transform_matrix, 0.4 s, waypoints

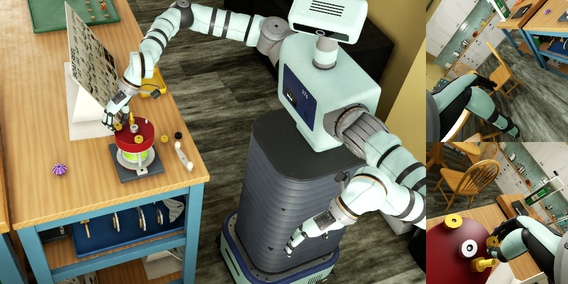R 630 -154 154, -1 -1 -100, 97 24 -1, 16, tips 13 26 104, 20 57 105, 5 54 105. L 356 448 249, 0 0 -100, -100 0 0, 81, tips 13 10 103, 18 -89 104, 3 -90 105. Base. Camera 854 865 1188, -33 -60 -73, -91 40 8
right matrix: -0.236 0.972 -0.010 0.630 0.972 0.236 -0.005 -0.154 -0.003 -0.011 -1.000 0.154; gripper: 0.016; thumb: 0.013 0.026 0.104; index: 0.020 0.057 0.105; middle: 0.005 0.054 0.105
left matrix: 0.000 -1.000 -0.002 0.356 -1.000 0.000 -0.002 0.448 0.002 0.002 -1.000 0.249; gripper: 0.081; thumb: 0.013 0.010 0.103; index: 0.018 -0.089 0.104; middle: 0.003 -0.090 0.105
base: 0.000 0.000 0.000

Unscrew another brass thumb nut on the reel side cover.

right matrix: -0.929 0.370 -0.006 0.631 0.370 0.929 -0.008 -0.154 0.002 -0.010 -1.000 0.154; gripper: 0.003; thumb: 0.013 0.034 0.102; index: 0.019 0.051 0.104; middle: 0.005 0.050 0.103
left matrix: 0.001 -1.000 -0.002 0.356 -1.000 -0.001 -0.002 0.448 0.002 0.002 -1.000 0.248
